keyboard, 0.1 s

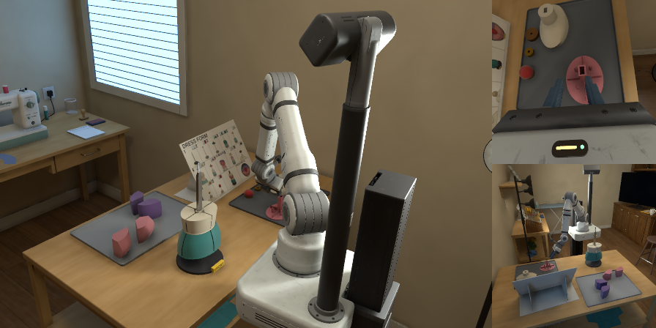R 149 853 1589, 28 75 60, 84 11 -53, 37. Base. Camera 977, 2 42 91, 100 -4 0

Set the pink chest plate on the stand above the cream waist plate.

> d3 f5 s2 l2 z2
